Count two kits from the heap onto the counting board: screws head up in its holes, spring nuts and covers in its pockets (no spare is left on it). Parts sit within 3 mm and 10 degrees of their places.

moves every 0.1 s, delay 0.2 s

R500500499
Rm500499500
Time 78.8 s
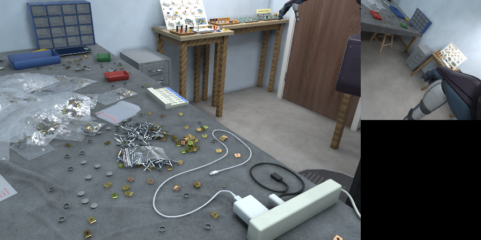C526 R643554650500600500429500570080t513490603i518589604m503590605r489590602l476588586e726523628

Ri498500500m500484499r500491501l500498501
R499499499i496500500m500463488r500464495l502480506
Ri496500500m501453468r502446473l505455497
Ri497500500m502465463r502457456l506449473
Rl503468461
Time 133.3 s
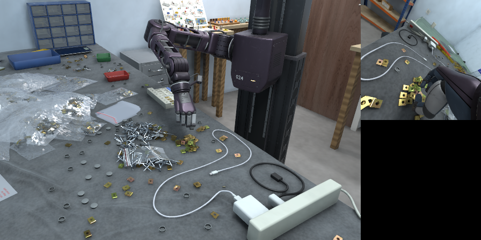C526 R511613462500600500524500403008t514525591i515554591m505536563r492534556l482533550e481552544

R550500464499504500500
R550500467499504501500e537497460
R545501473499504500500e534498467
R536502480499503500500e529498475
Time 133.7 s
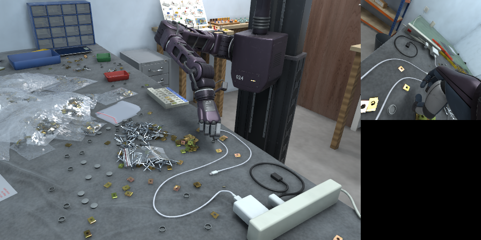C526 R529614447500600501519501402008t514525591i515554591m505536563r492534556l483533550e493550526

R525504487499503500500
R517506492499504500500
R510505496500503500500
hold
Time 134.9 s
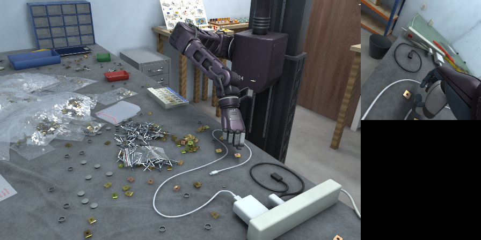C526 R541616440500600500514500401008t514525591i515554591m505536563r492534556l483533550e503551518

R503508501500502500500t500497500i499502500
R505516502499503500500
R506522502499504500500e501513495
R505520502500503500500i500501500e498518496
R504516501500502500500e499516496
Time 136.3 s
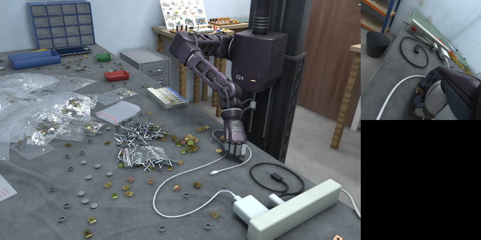C526 R543626441500600500509500400009t514524591i515555591m505536562r492534556l483533550e503558515

Ri500495500
Rt500501500
Rt500496500i500495500
Ri500495500
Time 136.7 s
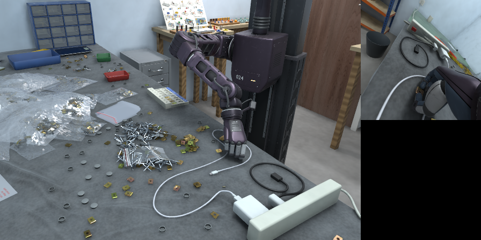C526 R543626441500600500509500400004t514527591i515551591m505536562r492534556l483533550e503558515

R501501500
Ri500495500
hold
Rt500501500i500499500
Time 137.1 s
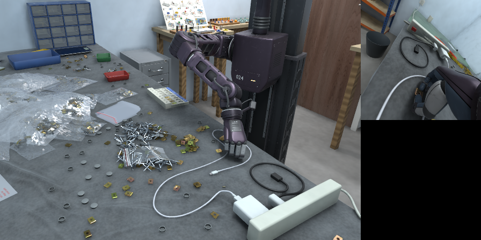C526 R543626441500600500509500400005t514523591i516546591m505536562r492534556l483533550e503558515

Rt500504499i500499499m500500499r500500498l500500499
Rt501505498i501498498m500500497l500500498
Rt501505498i501496498r500500497
R501500500m500500497l500500498
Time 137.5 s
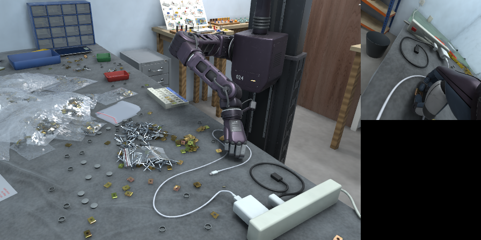C526 R543626441500600500509500400003t515525590i516546591m505536560r492533554l482533549e503558515

Rm500500497r500500498l500500498
Rt499503499r500500498
Rm500500497r500500498l500500498
hold
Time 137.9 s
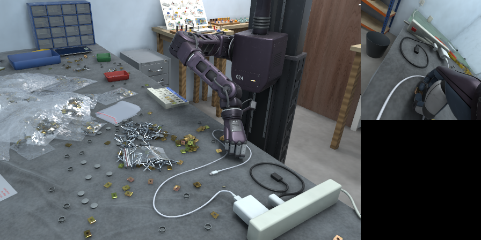C526 R543626441500600500509500400003t515526590i516547592m505536557r492533552l482533547e503558515

R500500500t500502499m500500498r500501498l500501498
R500496500t500501499m500501499
R499491501i500496498
R496483503m500500501r500501500
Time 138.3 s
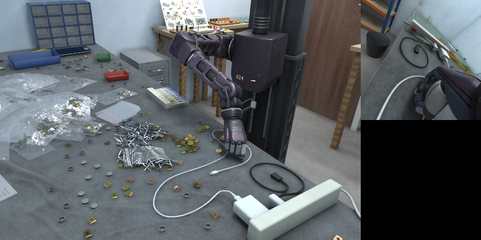C526 R543625441500600500509500400003t515526590i516546592m505537555r492534549l482534545e503557515

R490476505500499501500t500501499l500500501
R477474512501498500500m500500502r500500501
R464477519501496500500
R453485526500496500500e465490536
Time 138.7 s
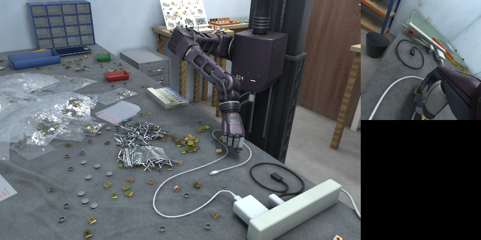C526 R538617444500600500510500401003t515525590i515546592m505537556r492535550l482534545e500553519

R449493530500496500500e464495540
R449498534500496500500m500500501r500500501l501499501e465499543
R450500536500496500500e466504546
R453500539500496500500e470504547
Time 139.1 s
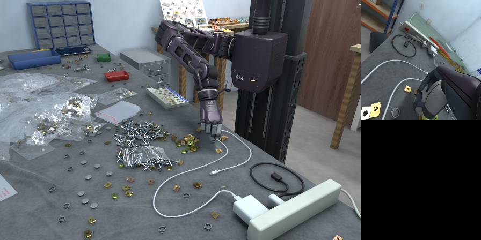C526 R521614454500600500515500401003t515525590i515546592m505537557r492534550l482534546e487551534

R455500541501496500500e473506549
R457500544501496500500e476506553
R461500546501496500500e480508553
R464499549500496500500e484509555
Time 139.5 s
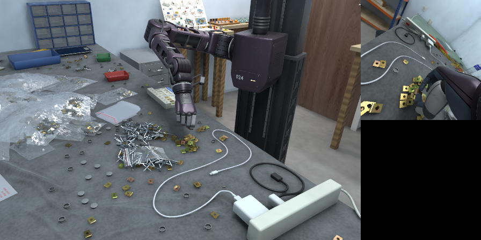C526 R501614472500600500521500402003t515525590i515546592m505537557r492534551l482533546e476553553

R467499551500496501500e487511559
R470500553501496501500e492511558
R474500554501495500500e496512559
R477500557501495500500
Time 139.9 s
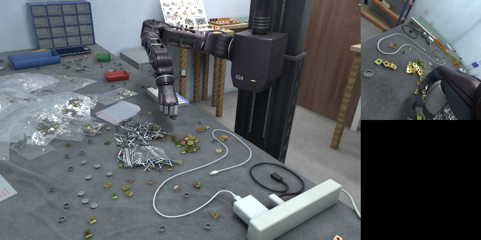C526 R489614492499600500526500403003t515525590i515546592m505537557r492534551l482533546e472557575

R481499558501496500500
R485500560501496500500
R489500560501496500500
R492500561501496500500
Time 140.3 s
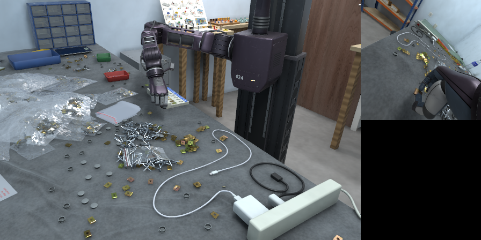C526 R483614511500600500531500405003t515525590i515546592m505537557r492534551l482533546e474562599

R495499561501496500500
R498499561501496500500
R501500560501496500500
R503503556501495500500
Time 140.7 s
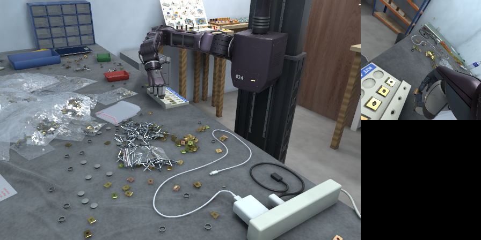C526 R481614534499600499536500407003t515525590i515546592m505537557r492534551l482533546e483570620

R505506549501495500500e532522535
R504509536501496499500e525518525
R503511524501496500500e517513515
R502512513501496500500e509507507
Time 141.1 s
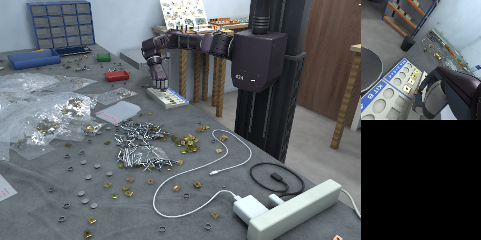C526 R482616554499600499541499409003t515525590i515546592m505537557r492534551l482533546e495579635

R502511507501496500500
R501507502
hold
hold
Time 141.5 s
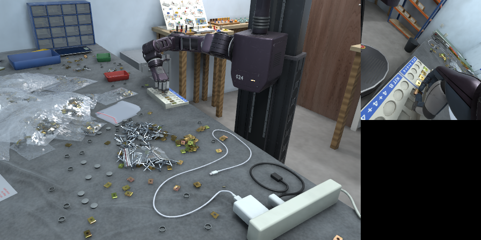C526 R483620557500600500545500411003t515525590i515546592m505537557r492534551l482533546e498580637

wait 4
R500500498
hold
hold
hold
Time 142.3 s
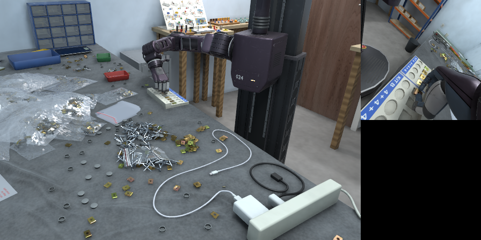C526 R483620557500600500545500411003t515525590i515546592m505537557r492534551l482533546e498580636

R501502499
R502505499
R502506499500501500500
R502506499
hold
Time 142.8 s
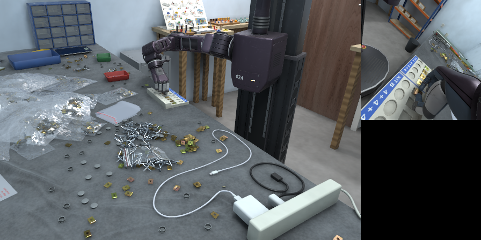C526 R483621557500600500545500411003t515525590i515546592m505537557r492534551l482533546e498580636

hold
hold
Rt499500500i501498499
Rt500500499i500499500
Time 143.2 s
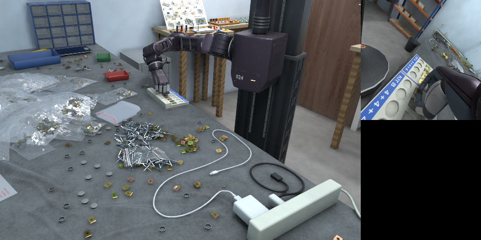C526 R483622557500600500544500410003t515525590i515546592m505537557r492534551l482533546e498580636

Rt500498500i500502500
Rt500495500i499505500
Rt500496501i499506500
Rt500501500i499506500m500500502r500500502l500500501
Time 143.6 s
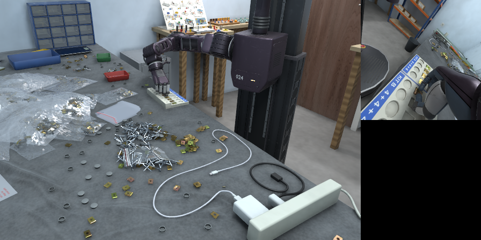C526 R483622557500600500544500410007t514523590i515548592m505537557r492534551l482533546e498580637

Rm500499503r500499502
Rr500500502l500500501
R500499499m500500502r500500502l500500501
R501498499l500500501
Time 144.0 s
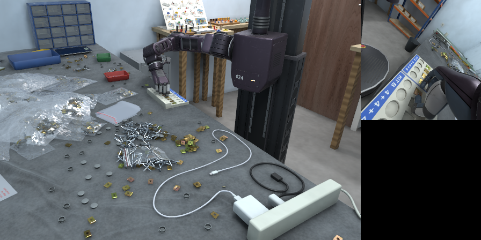C526 R483622557500600500544500410008t514524590i515554592m505536560r492534553l482533547e498580637

R500495499m500500501l500500501
R500491498m500500501l500500501
R499485492500501500500m500500501r499500501l500500501
R498480483l500500501
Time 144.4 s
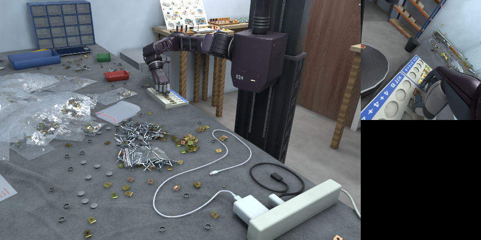C526 R483620557500600500544500410008t514524590i515554592m505536561r492534555l482533549e498580636

R496480469500502500500
R495485454
R495492443500502500500
R497497439500502500500
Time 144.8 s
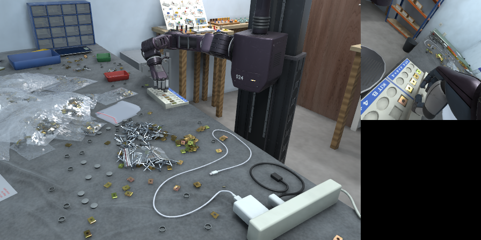C526 R481614544500600500542500409008t514524590i515554592m505536562r491534555l482533550e490575629

R500500439500502500500
R503500439500502500500e475476446
R506500439499502500500
R509500439499503501500
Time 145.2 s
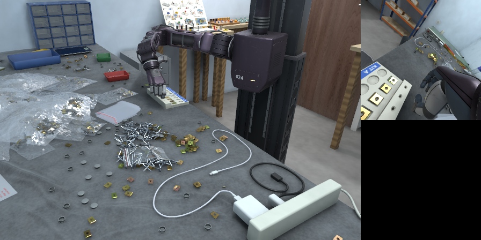C526 R481613521501600501540500409008t514524590i515554592m505536562r491534555l482533550e477566609

R514500440
R517500441500502501500
R521500442500502500500
R525500443499503500500e502487441
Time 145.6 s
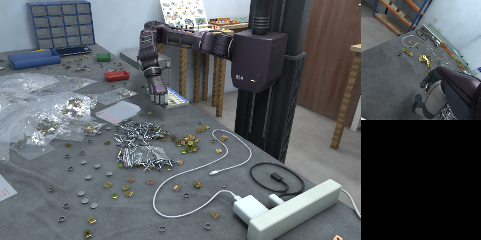C526 R485613501500600501538501408008t514524590i515554592m505536562r491534555l482533550e472559587

R528500446
R531499448499502501500
R535500450499502500500
R538500452499502500500e518490447
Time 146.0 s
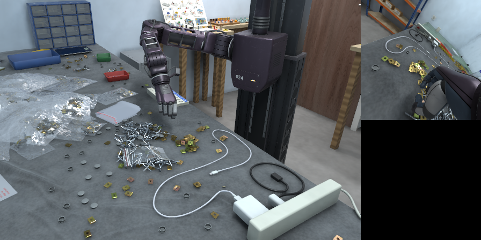C526 R494613480500600501536500407008t514524590i515554592m505536562r491534555l482533550e473555565

R541500454499502500500
R543499456500502501500
R544499460500502501500
R543500463499502500500e529492458
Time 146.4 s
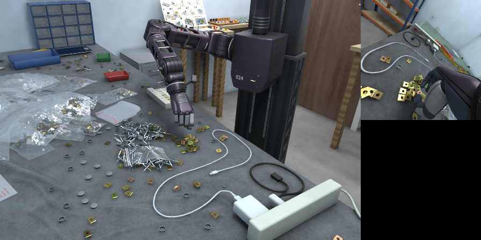C526 R509613462500600501533501406008t514524590i515554592m505536562r491534555l482533550e480552545

R539501469499503500500e527494465
R533502476e524496472
R525504484499502500500
R517505490499502500500
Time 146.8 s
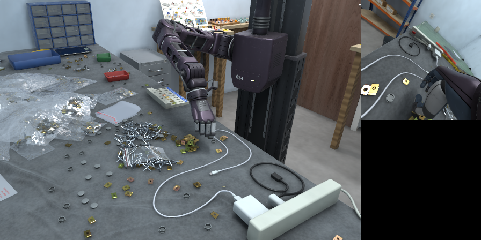C526 R524614449500600501530501405008t514524590i515554592m505536562r491534555l482533550e490550530

R510505494
hold
hold
hold
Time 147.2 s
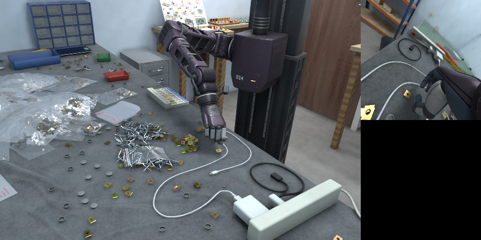C526 R528616447500600500529500404008t514524590i515554592m505536562r491534555l482533550e494550526

hold
hold
hold
R501499501
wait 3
R503509501500498500500t500498500i500503499
R504517501500495500500
R505522502501494500500i500502500
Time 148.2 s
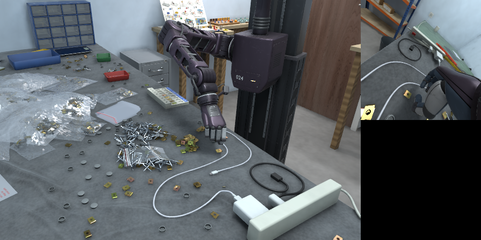C526 R528617447500600500530500405010t514523590i515556591m505536562r491534555l482533550e493551526

R504520501500494501500
R504516501500496501500
R503512501
R502507501500499500500
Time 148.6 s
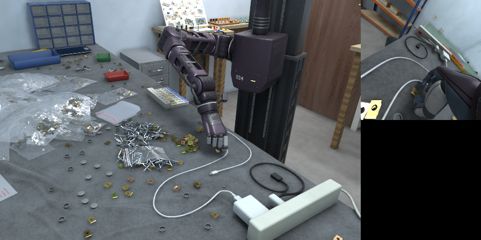C526 R529625447500600500537500407012t514522590i515557592m505536562r491534555l482533550e493556525

hold
hold
hold
Rt500505500i500495500
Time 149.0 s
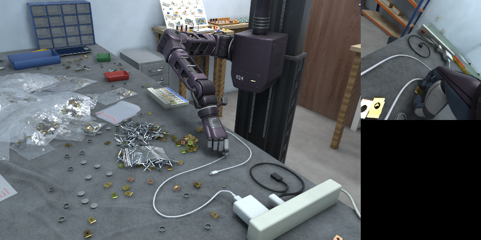C526 R529626447500600500537500407012t514522590i515557591m505536562r491534555l482533550e493558525

hold
hold
Ri500496500
Ri500496501
Rt500496500i500496501
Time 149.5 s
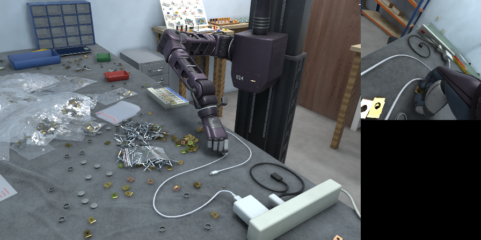C526 R529626447500600500537500407004t514527590i515551591m505536562r491534555l482533550e493558525

Ri500496500
Rt501500500i500499500
R501501500t501505499i501498499m500500499r500500498l500500499
Ri501498498m500500497l501500498
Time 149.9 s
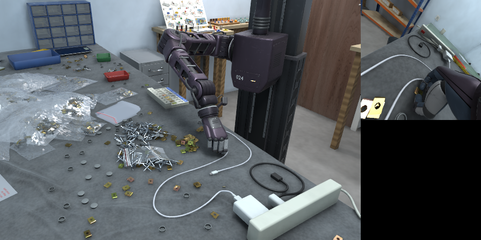C526 R529626447500600500537500407005t515525590i515548591m505536562r491534555l482533550e493558525

Rt500505499i500497499r500500497
Rt500504499i500497499m500500497l501500498
Rm500500497r500500498l500500498
Rr500500498l500500498
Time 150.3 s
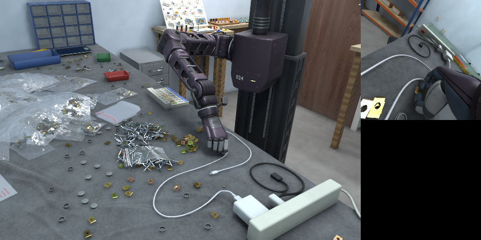C526 R529626447500600500537500407003t515527590i515548591m505536559r491534553l482533547e493558524

Rm500500497r500500498l500500498
R501500500
R501496501t500503499i500498499m500501499r500501498l500501499
R500490501t500502499r500501499
R496481503
